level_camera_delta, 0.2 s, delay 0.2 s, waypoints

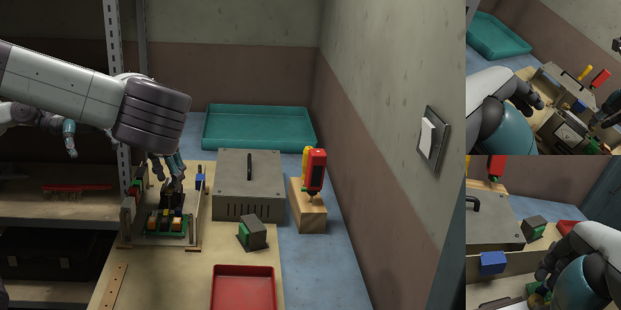R -157 624 1082, 14 99 4, 74 -8 -67, 33, tips 21 31 153, 34 85 154, 9 85 154. L -394 612 1231, 56 39 -73, -80 0 -60, 105, tips 21 5 153, 30 -121 155, 6 -121 154. Base. Camera 1549, 1 45 89, 100 -3 0

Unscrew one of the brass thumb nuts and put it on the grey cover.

R500507499499499500501t500500500i500500500 L499501500500500500500t500500501m499500500 B500500500
